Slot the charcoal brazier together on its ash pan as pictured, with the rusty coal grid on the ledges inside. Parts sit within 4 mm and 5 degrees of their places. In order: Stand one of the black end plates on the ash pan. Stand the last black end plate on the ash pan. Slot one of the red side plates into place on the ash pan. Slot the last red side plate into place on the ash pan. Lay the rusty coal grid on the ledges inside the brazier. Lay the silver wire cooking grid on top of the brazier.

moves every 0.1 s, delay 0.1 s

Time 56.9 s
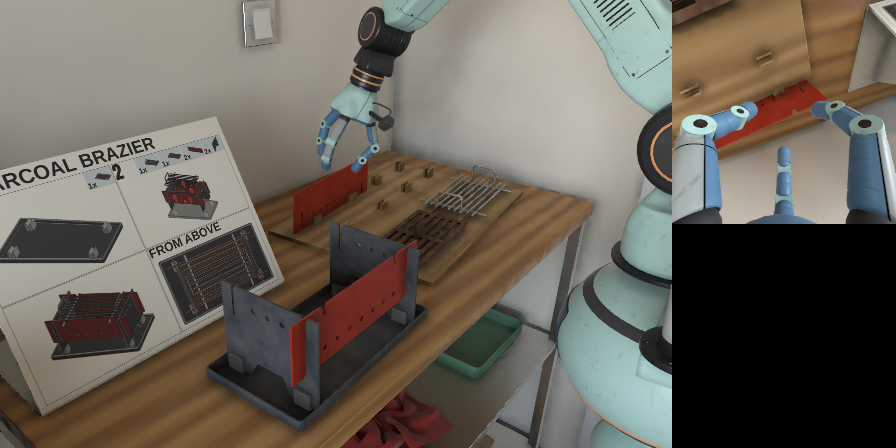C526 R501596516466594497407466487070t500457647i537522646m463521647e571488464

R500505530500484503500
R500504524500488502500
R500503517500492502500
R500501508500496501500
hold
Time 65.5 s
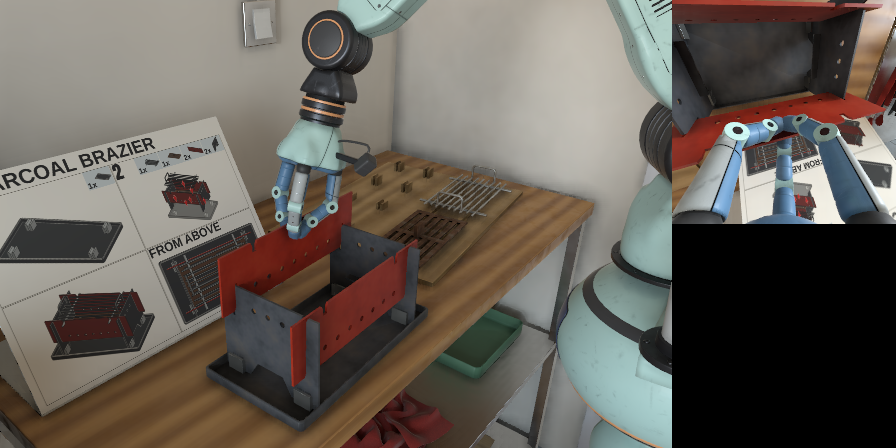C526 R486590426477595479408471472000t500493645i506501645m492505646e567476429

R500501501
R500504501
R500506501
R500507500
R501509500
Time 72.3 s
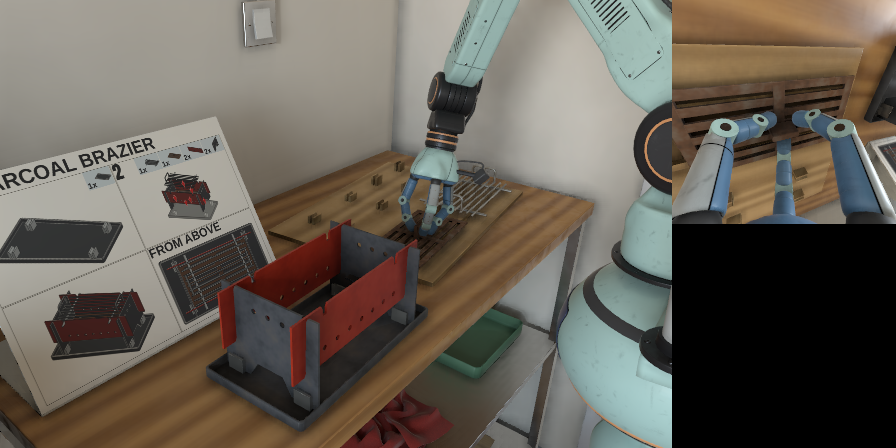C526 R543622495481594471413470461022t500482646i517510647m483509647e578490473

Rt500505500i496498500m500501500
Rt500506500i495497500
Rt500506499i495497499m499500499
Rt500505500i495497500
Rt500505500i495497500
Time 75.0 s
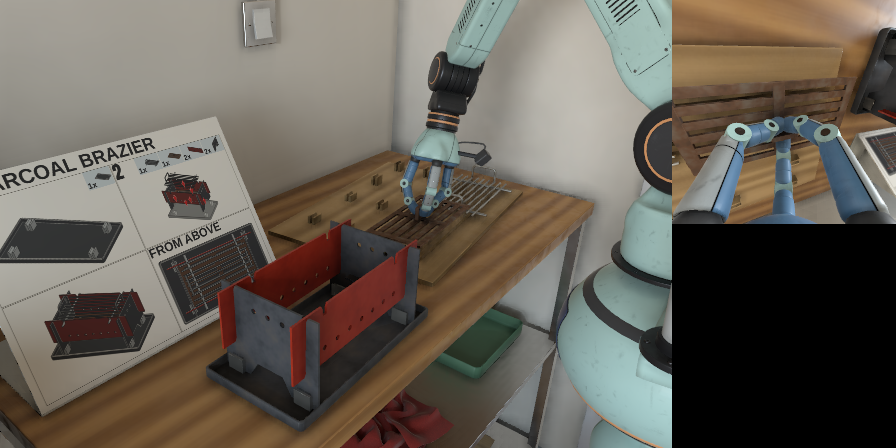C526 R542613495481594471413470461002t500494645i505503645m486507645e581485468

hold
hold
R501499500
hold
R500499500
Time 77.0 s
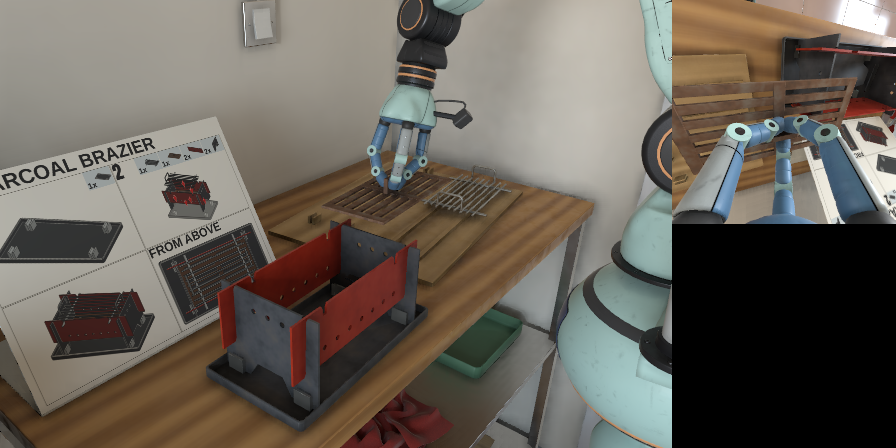C526 R523586459480594474412471462002t500494645i505503645m486507645e587469439

R476498452
R475499451500501501500
R475501452
R474501453500501502500
R474501456
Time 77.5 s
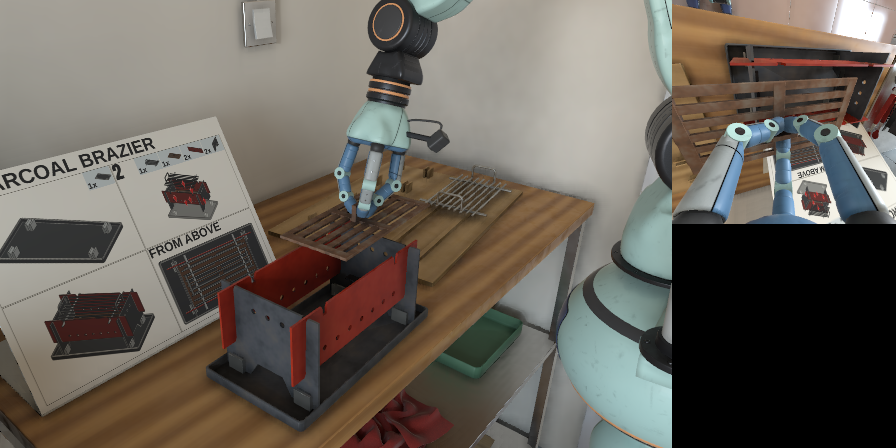C526 R509587433480595475412471463002t500494645i505503645m486507645e584469431

R476501460
R482501469499501501500
R488501480
R494499491
hold
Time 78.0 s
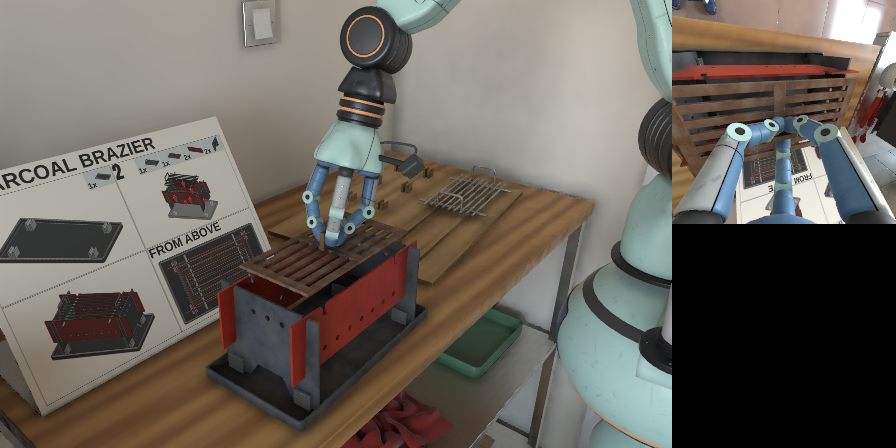C526 R499588416478594475412470464002t500494645i505503645m486507645e577471425

R500498501
hold
R500499500
R500502500
R500506501
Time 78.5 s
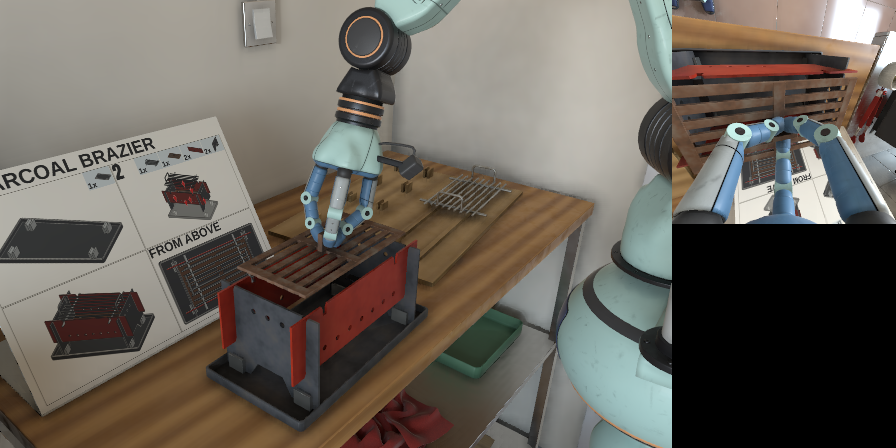C526 R499588416478594475412470464002t500494645i505503645m486507645e576471425

R501510501501500500500
R501512501
R501510500
R501508500
R500504500500500500500
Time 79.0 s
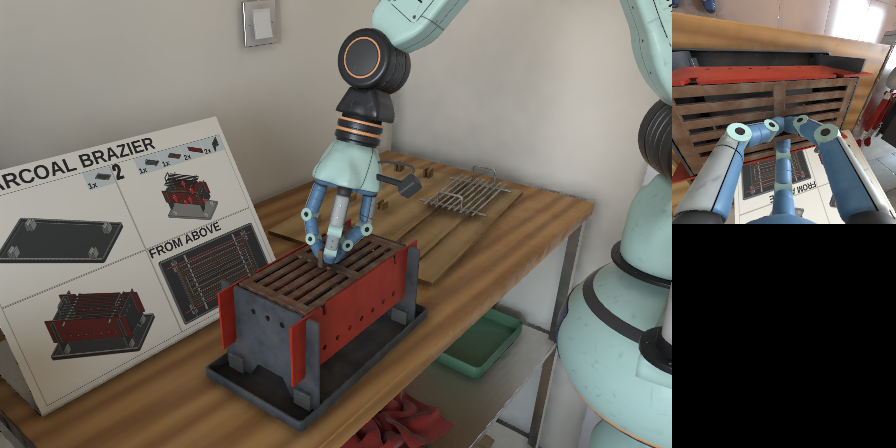C526 R499595416478594475412470464002t500494645i505503645m486506645e572473426

hold
hold
hold
R501503500500499500500
R501509500500499499500
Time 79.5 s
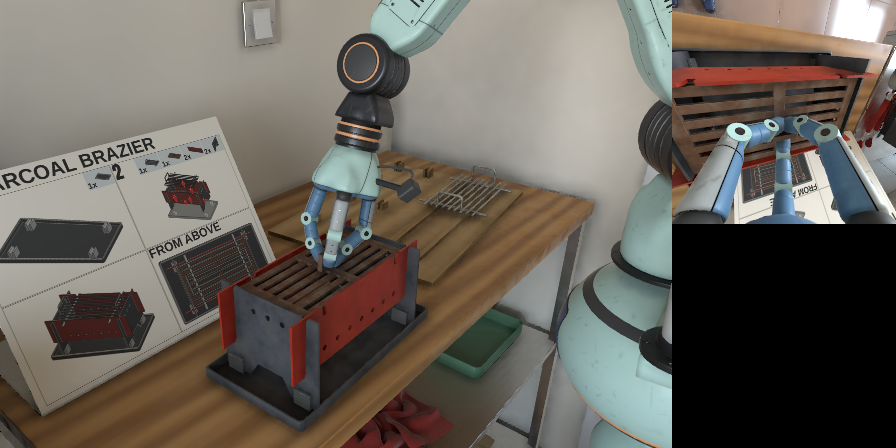C526 R499596416478594475412470464002t500494645i505503645m486507645e571473426

R500513500
R500513500
R501513501
R501512501
R501512500
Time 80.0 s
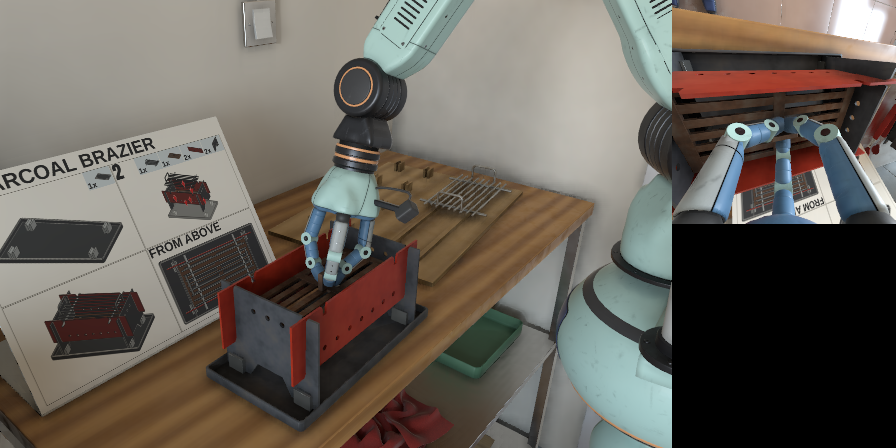C526 R499604416480595475412471463002t500494645i505503645m486506645e566476427

R501512500
R501511500501500500500
R500511501
R500510500
R501509501
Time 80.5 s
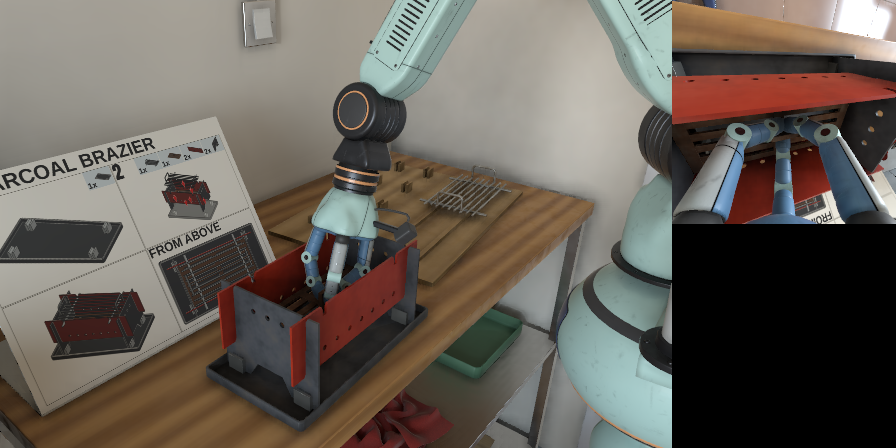C526 R499612416480595476412472463002t500494645i505503645m486506645e560480427

R501504500
R501500500
hold
hold
R500499500t500519487i476486479m526486481
Rt500505495i490494491m515493491
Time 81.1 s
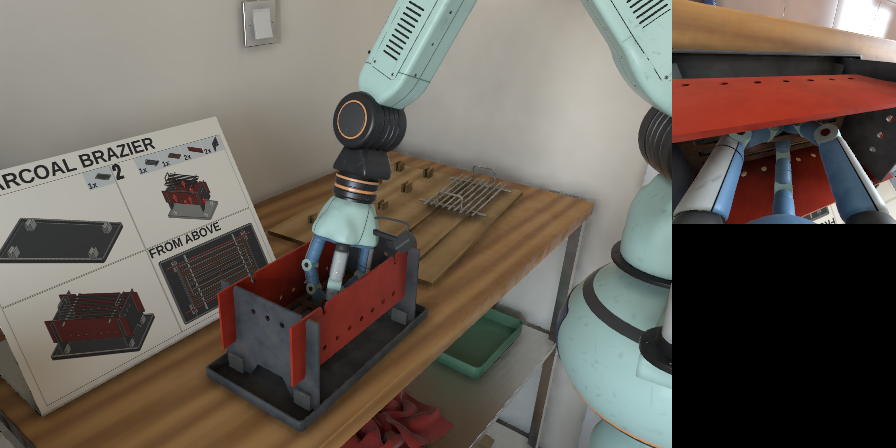C526 R499614416480595476412471463002t500494645i505503645m486506645e558482428

R500498500t500489500i508505499m500502499
Rt500484501i514509501m495505501
Rt500485502i514509502m494506501
Ri511507503
Rt500497501i505503502m497502501
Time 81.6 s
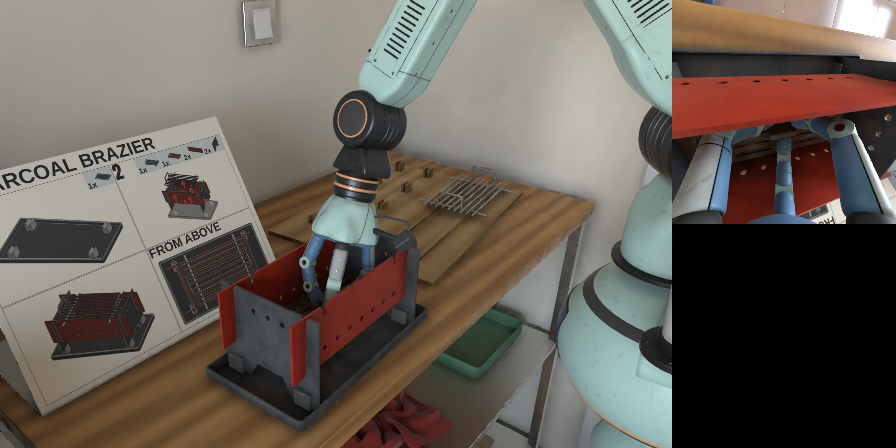C526 R499613416479595476412471463026t500478646i517510646m482511646e558481428

Ri501501500
R501499500t500501500
R500491500i499500500m501499500
R500481500
R500468500
R500459500
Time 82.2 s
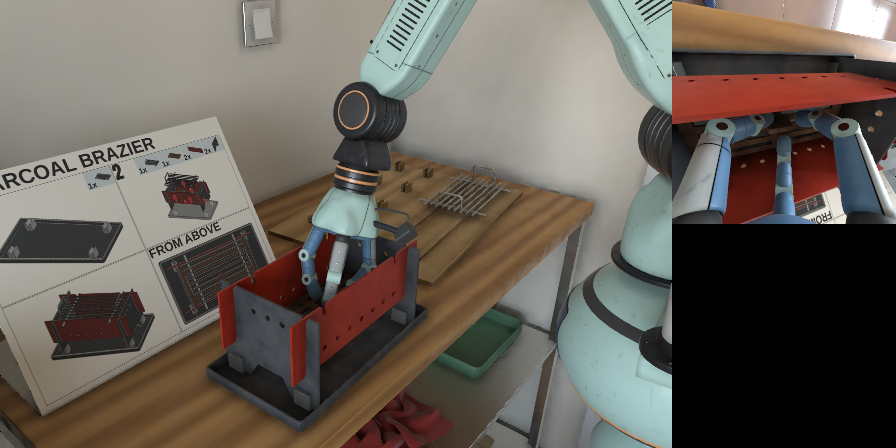C526 R499609416479595476412471463029t500477647i519512647m480511647e562479427

R500459500
R500463502502500500500
R504471510506500501500
R509478521509500501500
R515486534510501502500
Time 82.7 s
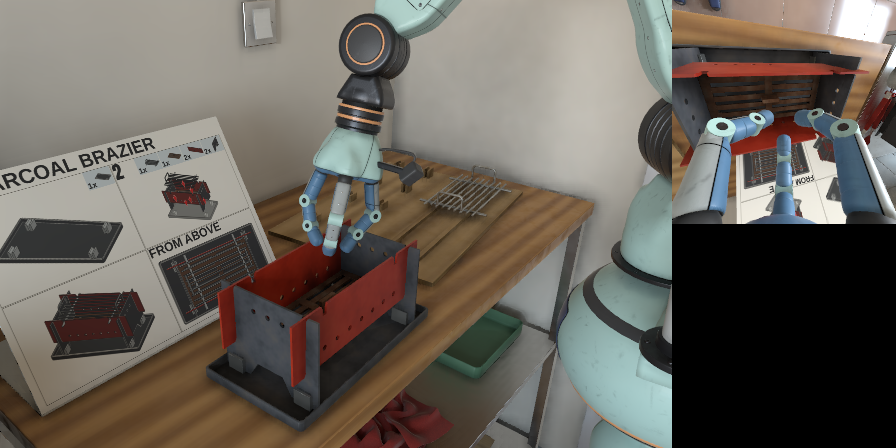C526 R500589418478596480412472462029t500478647i519512647m481511647e577470425

R520492545511501502500t500494500i505502500m495503500
R523498549511501503500t500483500i515508500m485509500
R523503550511501503500t500472500i525514500m475515500
R523506550510502503500t500465500i532518500m469518500
R523507550510502502500t500462499i534520499m466520499
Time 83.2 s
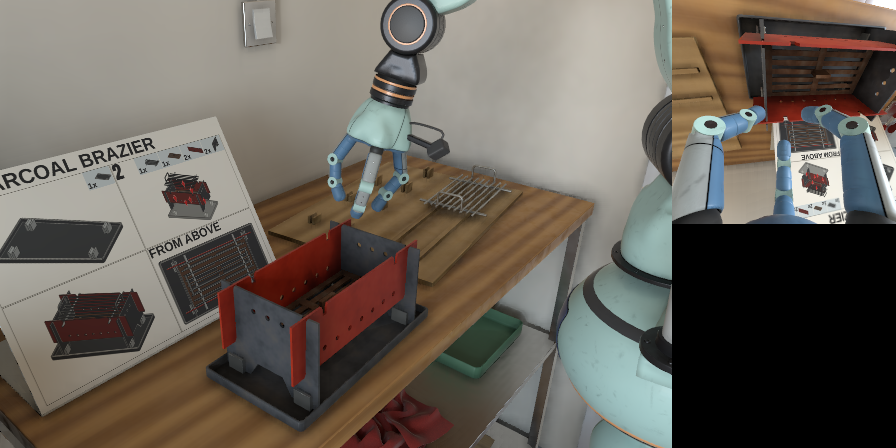C526 R510585441473596499413475458057t500462647i531518647m469518647e589466427

R522507550509501502500t500467500i526515500m474515500
R523508551509501502500t500483500i519511499m480511499
R523509550508501501500t500493500
R524509550507501500500t500496499
R524509550507501500500t500496499
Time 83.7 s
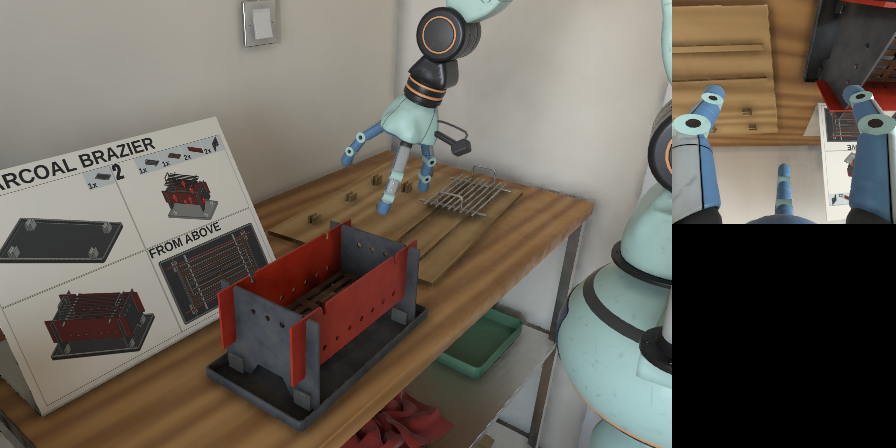C526 R523589469469594514413478457142t500421648i570540647m430540647e592466431

R524509551506501499500t500499500
R525509551505501498500t500501500
R524510551504500497500
R525510551502500495500
R525511550501501494500
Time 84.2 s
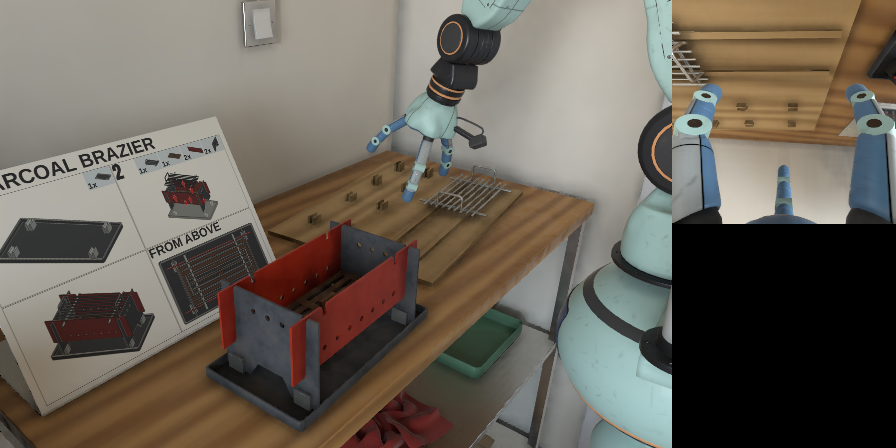C526 R535594496471593522412484455142t500418647i571541647m429541647e591469441

R525511550500501493500
R524512549498500493500
R524513550496500492500
R524513550495500492500
R524514549494500492500
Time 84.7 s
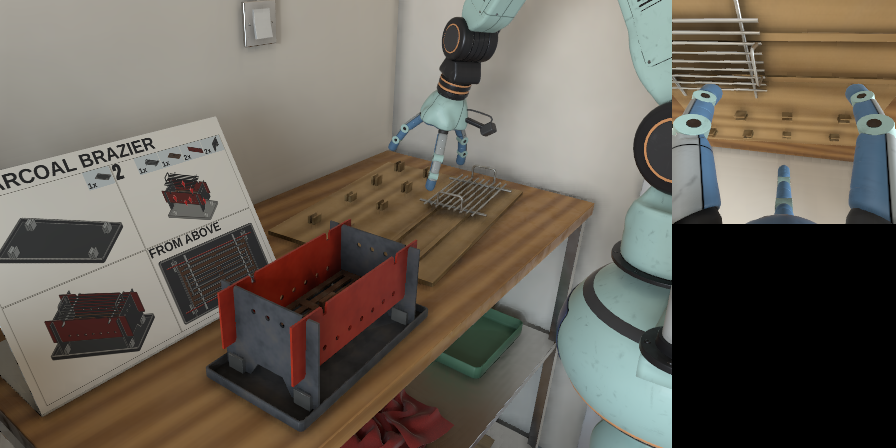C526 R549600523483597518411493456142t500418647i571541647m429541647e588476459

R524515549493500492500
R521514546492500492500
R519513541492500493500
R514510530494500495500
R509507520497500497500
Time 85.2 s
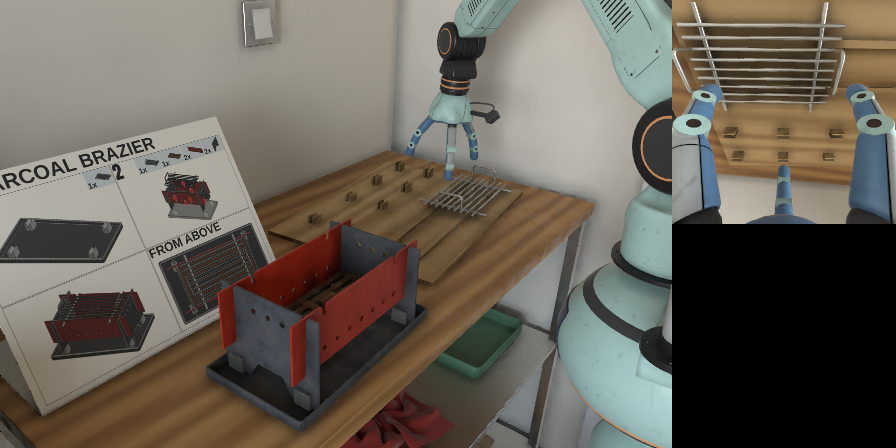C526 R562607548497600503410499456142t500418647i571541647m429541647e587492481

R505503509499500498500
hold
hold
R499500500
hold
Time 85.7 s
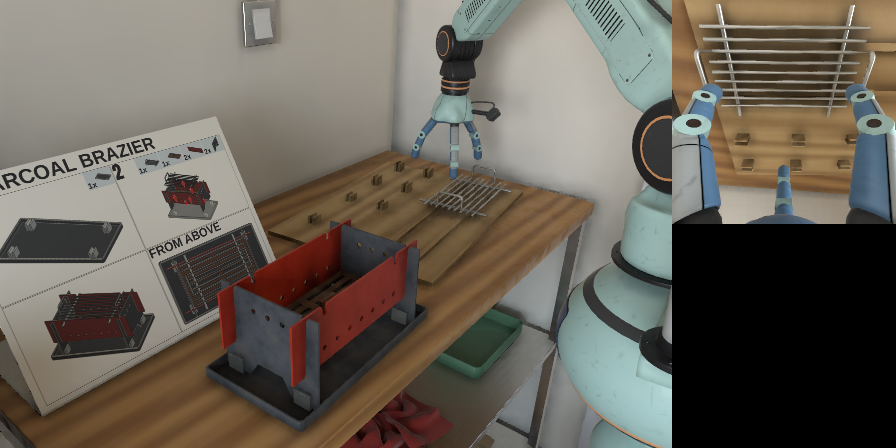C526 R565609553500600500410500456142t500418647i571541647m429541647e587498485

Rt500495498i504502498m496502498
Rt500486492i513507493m488507493
Rt500478485i520512486m480512486
Rt500477483i521512484m480512484
Rt500484487i514508487
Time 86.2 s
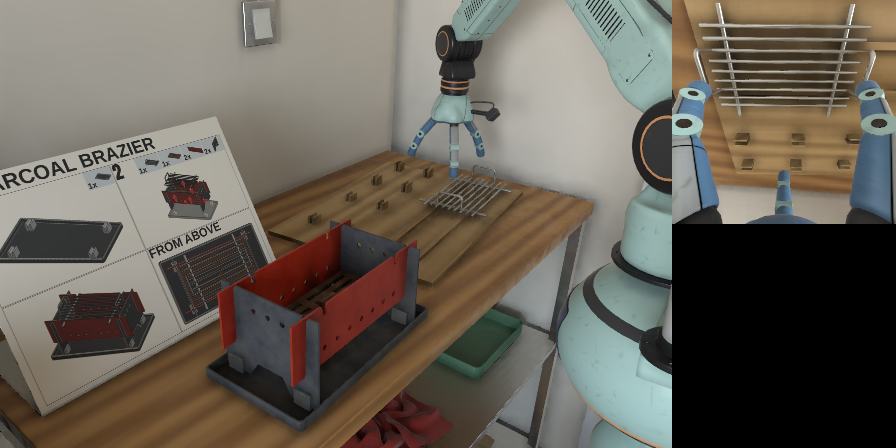C526 R564609553500600500410500456142t500405640i581547641m419547641e587498485

Rt500494494m493504493
Rt500499498
hold
R500501500t500506505i494497504m506497504
R500507500t500512510m511494508
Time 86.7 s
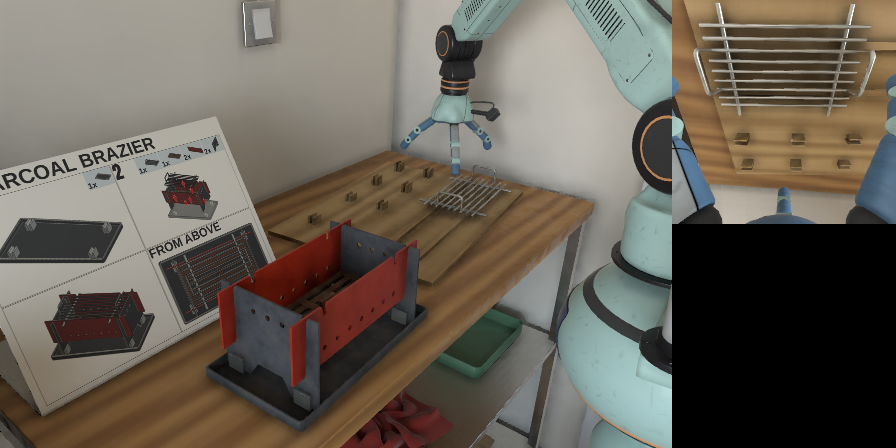C526 R564609553500600500410500456142t500391627i593554630m405555629e587498485

R500514500t500511509i495497503
R500518500500501500500i495497503m504497503
R500519500t500501500i499499501m499501499
R500520500t500504502i495497503m503498501
R500519499t500501500i498499502m502499501
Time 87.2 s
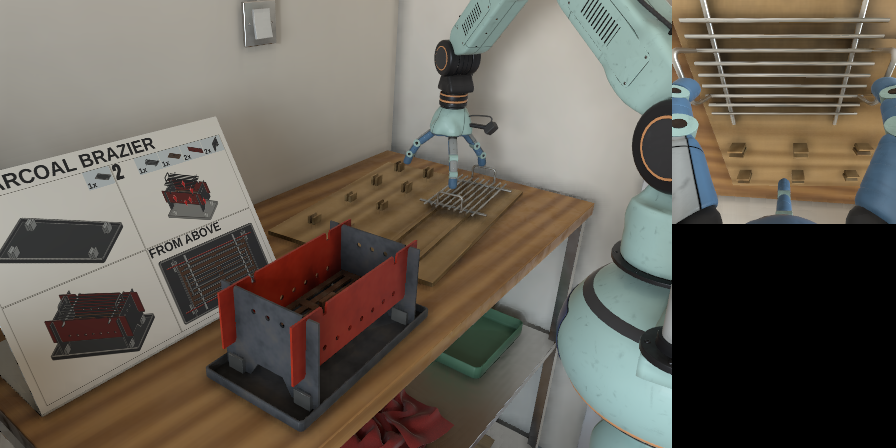C526 R564617553500600500410500457142t500403636i587550635m414550636e586501488

R500516500t500502502i496498503m506497504
R501514500t500503501i496497503m506496504
R500508500t500499499i500500501m501499501
Rt500491493i508505495m491505495
Rt500485490i513508491m485509490
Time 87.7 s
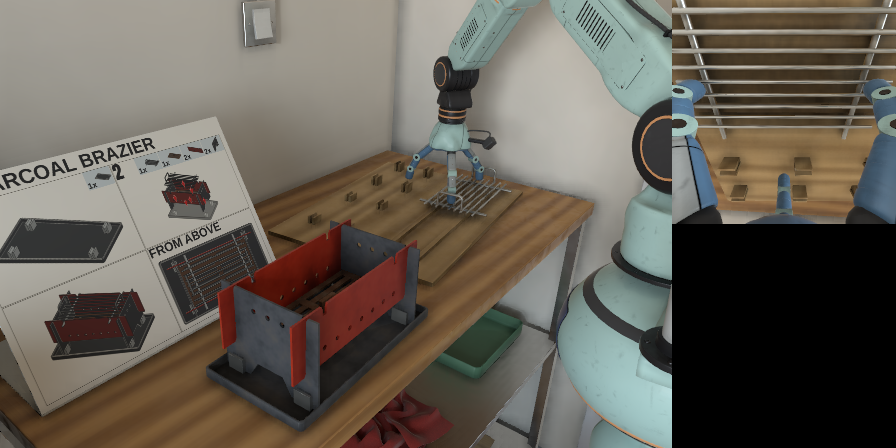C526 R564624553500600500410500457142t500405638i583548638m420546639e585505491

Rt500488490i511506491m487508490
Rt500493495
Rt500498498
Rt500498498i502502498
Rt500498498
Ri503503497
hold
Rt500497497
Ri503503496
R500498500
R500491500t500496497
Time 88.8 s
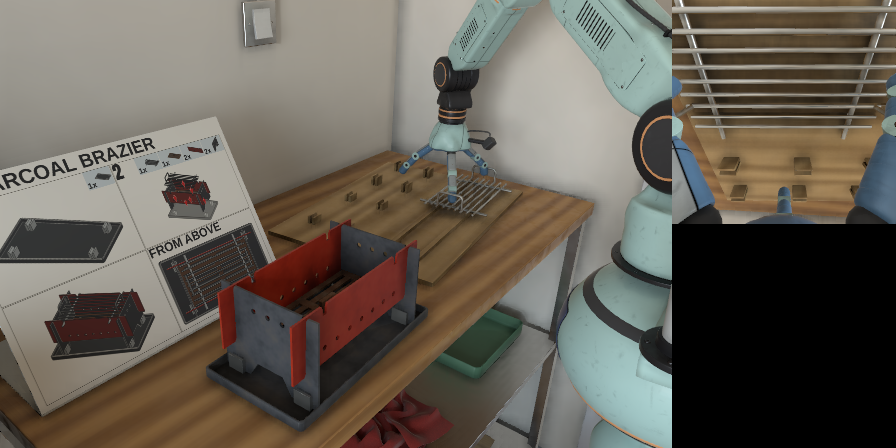C526 R564624553500600500410500457142t500393628i594554630m405555629e585505491

R500483500t500495496i504503496
R501479500i504504495
R500481500t500495495
R500489500t500494495
hold
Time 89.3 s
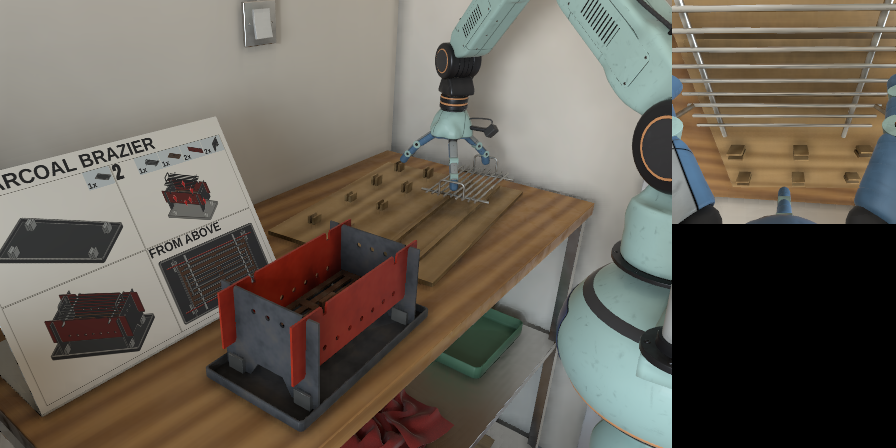C526 R565616553500600500410500457142t500393629i595554630m405555629e587501488

R500499500t500493494i504504495
hold
Rt500493493i505505494
R500499499
R496497494t500492492
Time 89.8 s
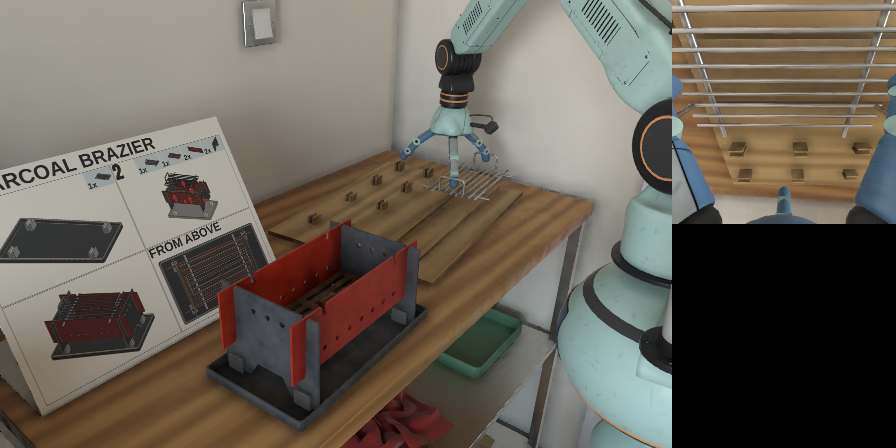C526 R564616553500600500410500457142t500393629i595554629m405555629e587501488

R492495486i504505494
R486491475t500491491
R480488466
R477487461499501500500t500491491i505505493
R475485458t500490491
